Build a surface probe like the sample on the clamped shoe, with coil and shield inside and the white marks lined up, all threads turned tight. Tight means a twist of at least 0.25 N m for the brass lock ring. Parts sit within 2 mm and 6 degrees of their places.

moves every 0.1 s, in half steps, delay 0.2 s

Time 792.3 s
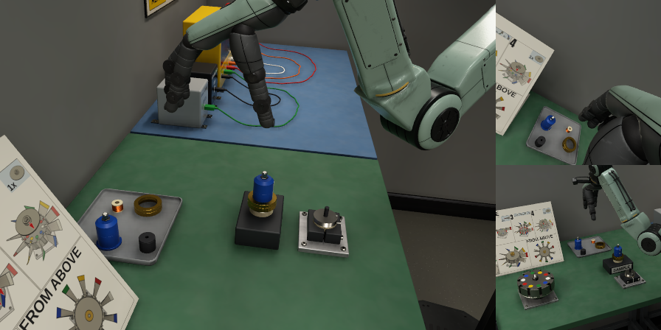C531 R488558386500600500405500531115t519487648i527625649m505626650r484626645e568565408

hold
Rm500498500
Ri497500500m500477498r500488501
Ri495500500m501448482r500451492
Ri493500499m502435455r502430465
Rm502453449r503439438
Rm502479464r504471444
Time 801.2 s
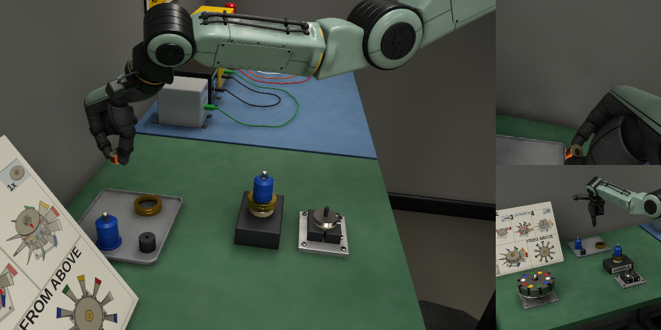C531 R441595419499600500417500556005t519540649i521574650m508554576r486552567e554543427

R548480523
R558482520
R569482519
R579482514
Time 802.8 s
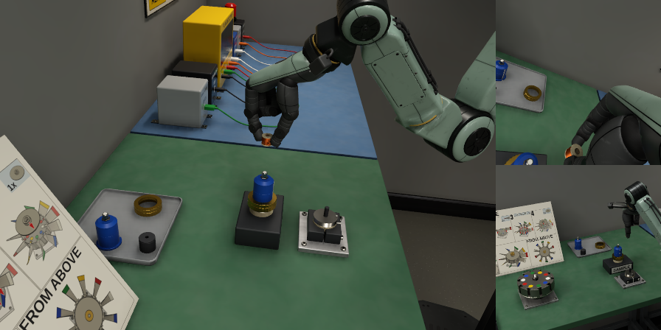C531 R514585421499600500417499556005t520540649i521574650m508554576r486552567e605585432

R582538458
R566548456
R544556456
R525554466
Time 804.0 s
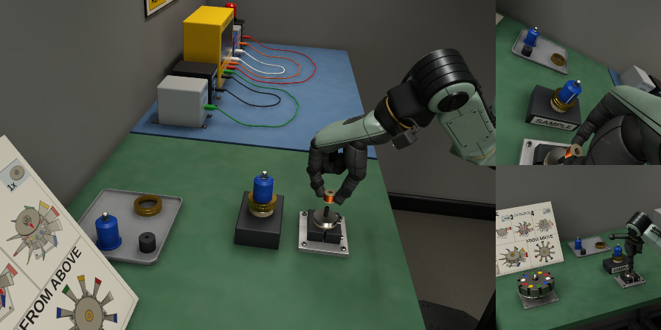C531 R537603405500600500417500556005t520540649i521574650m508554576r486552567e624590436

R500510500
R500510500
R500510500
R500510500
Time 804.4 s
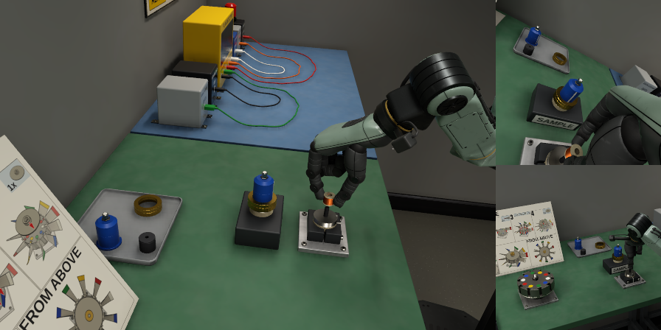C531 R537605405500600500417500555005t520540649i521574650m508554576r486552567e625590437

R500510500
R500508500
R500508500
R500510500
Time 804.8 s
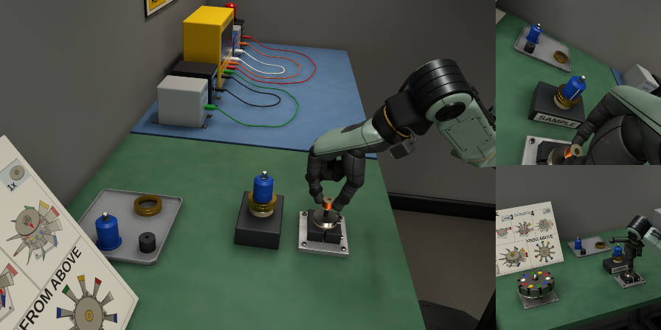C531 R537607405500600500417500555005t520540649i521574650m508554576r486552567e626590438

R500510500
R500510500
R500510500
R500510500
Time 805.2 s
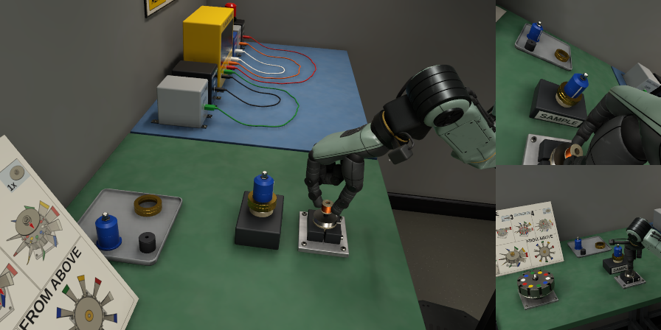C531 R537610405500600500417500555005t520540649i521574650m508554576r486552567e627591438

R500508500
R500508500
R500506500
hold
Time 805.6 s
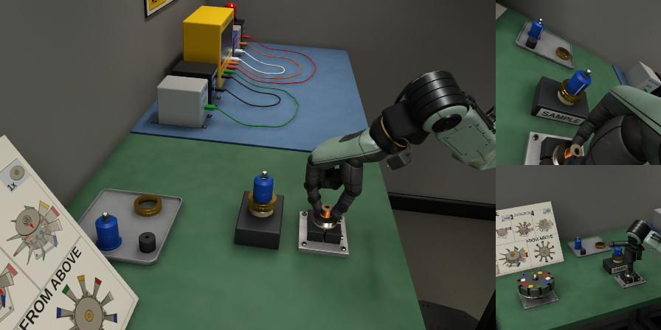C531 R537611405500600500417500555005t520540649i521574650m508554576r486552567e627591439

hold
R500502500500498500500t501508498i501491498
Rt500502500i500498500
R500502500500498500500t500499500i500501500
hold
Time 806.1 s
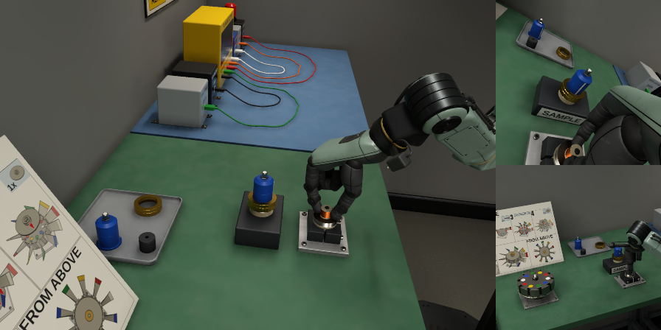C531 R537612405500600500416500555005t520540649i521574650m508554576r486552567e628591439

Ri500501500
Rt500499500i500501500
Rt500497500i499504500
Rt500492499i499509499m500499505r500498504
Rt500490499i498513499r501497508
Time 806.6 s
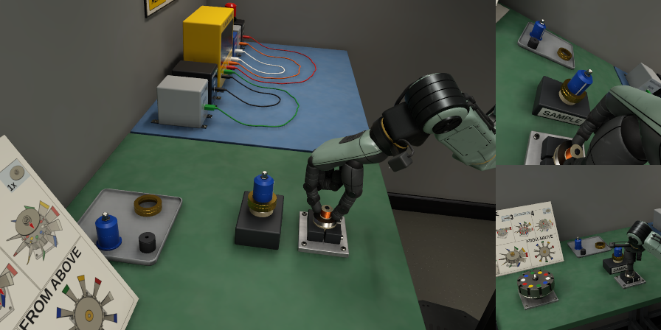C531 R537612405500600500416500554009t520537649i521576650m508554576r486552567e628591439

Ri499508500m500499509r501497508
Rt500498500i500500501m500500507r500498507
R499486492500498500500m500500507r500499505
R496464478500496500500i500496500m500499504
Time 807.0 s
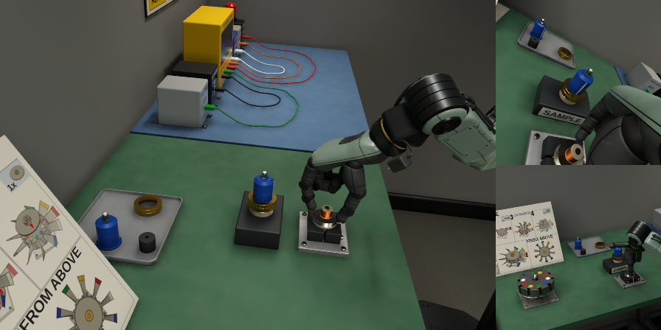C531 R537612405500600500416500554023t520528648i520587650m508552585r487549576e628591439

R484448458500490500500t500501500m500500503
R467444441500484500500r500500501
R448448435500482500500
R429458441500480498500
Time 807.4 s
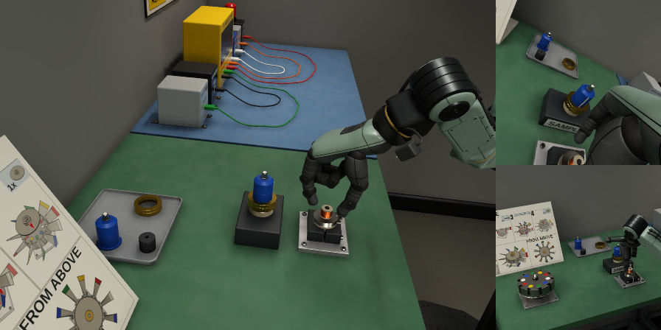C531 R533602397500600500412500547019t520529648i520583650m508552589r487548579e620589432

R414472454498480500500
R405482465498482502500
R402494475498482502500
R399502484498484502500
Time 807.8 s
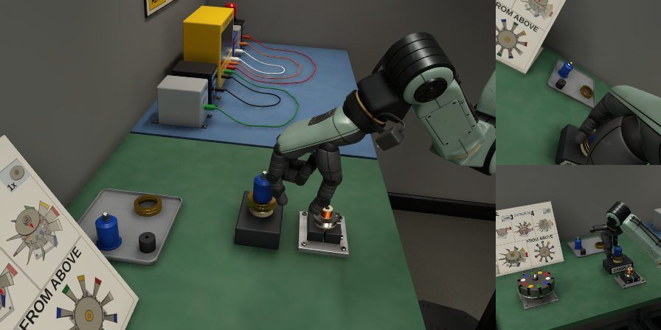C531 R515595386501600500406500534019t520529648i520583650m508552589r487548580e604582422

R396510494500488502500
R396514500500490502500
R399520506498492502500
R401524511498492504500
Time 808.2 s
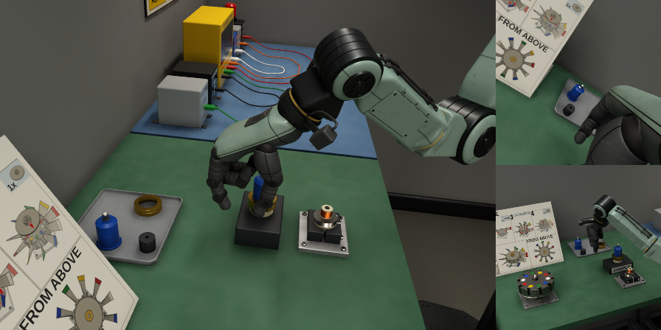C531 R492597384502600501403501524019t520529648i520583650m508552589r487548580e590575419

R402528517498494504500
R405530523
R421526525498498504500
R441522525
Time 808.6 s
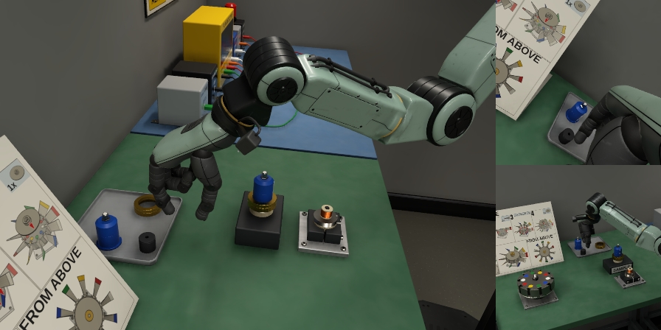C531 R470603387502600500402502520019t520529648i520583650m508552589r487548580e576565419

R466516517
R487506509
hold
hold
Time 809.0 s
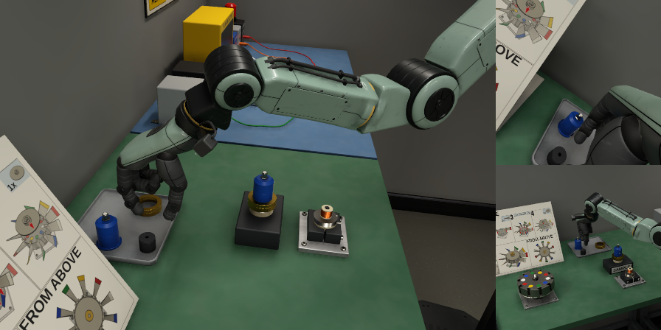C531 R462606391501600500402501519019t520529648i520583650m508552589r487548580e571561421

R498506500
R490520497
R484536496
R484548496
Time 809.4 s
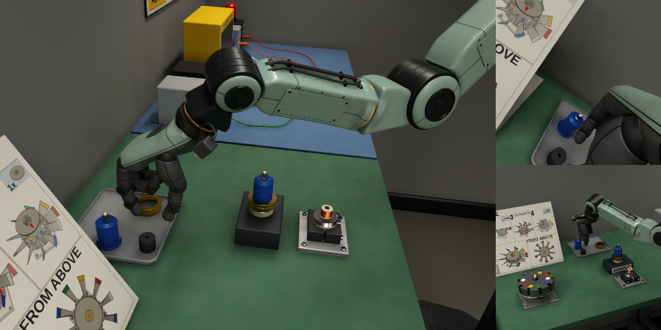C531 R461608390500600500402500519019t520529648i520583650m508552589r487548580e571561421

R490552499
R498544500
R502530500
R502514500
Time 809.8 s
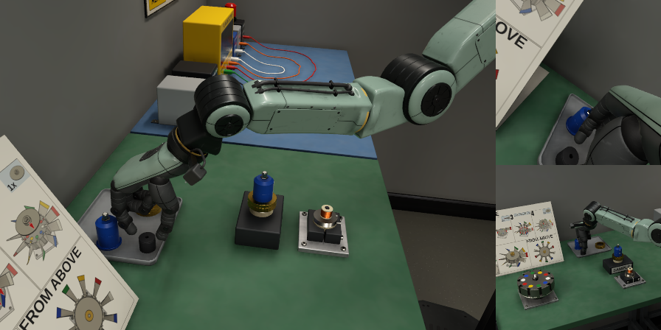C531 R458618390500600500402501519019t520529648i520583650m508552589r487548580e569559420

hold
hold
Rt500501500i501497500
Rt500504500i501494500
Ri501494500
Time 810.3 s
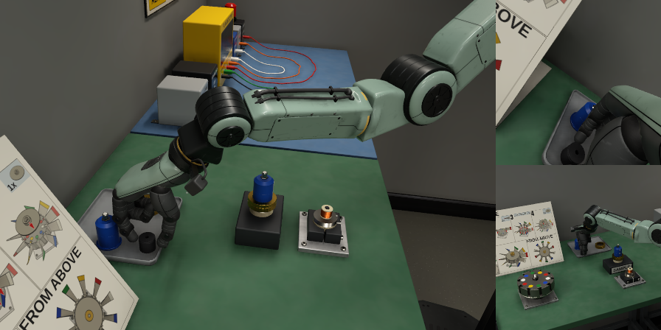C531 R458620390500600499402500519019t520529648i520583650m508552589r487548580e569559420

Rt499504500i500494500
Rt499504500i500494500
Rt499500500i500498499
Rt501505499i501494498m500500499r500500499
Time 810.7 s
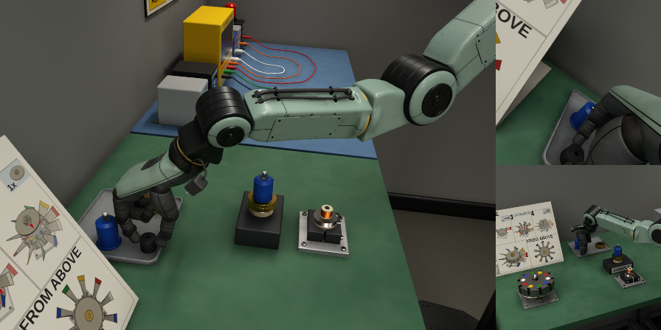C531 R458620390500600499402500519013t519533649i520577651m508552589r487548580e569559420

Rt502510497i502490496m500500496r500500496
Rt502513497i502488497
Rm500500496r500500496
Ri502488497m500500496r500500497
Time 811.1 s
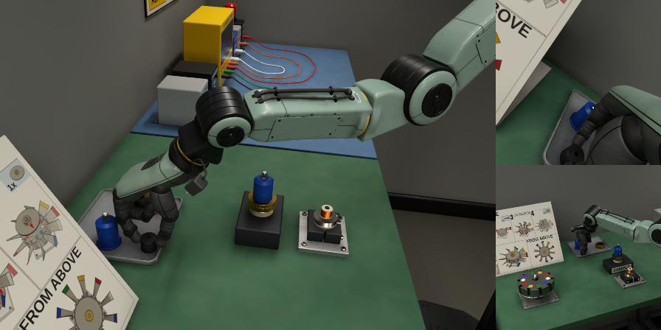C531 R458620390500600499402500519011t520533648i521575650m508552586r487548576e569559420

Rt501512497m500500496r500500497
Rm500500496r500501497
R500496500502500500500m500500496r500501497
R503482494
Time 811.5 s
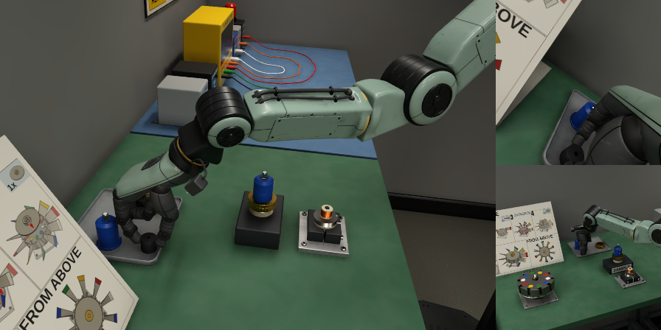C531 R458620390500600499402500519011t520534648i522575650m508552581r487548573e569559420

R511464485m500500497r500501497
R533448471
R554440463m500501498r500501498
R568440466
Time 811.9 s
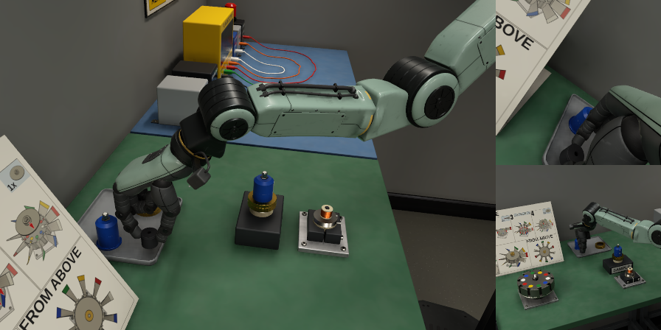C531 R460615388500600500402500519011t520534648i522575650m508553578r487550570e570560419

R577448475m500501499r500502499
R588456486
R595462497
R600468507
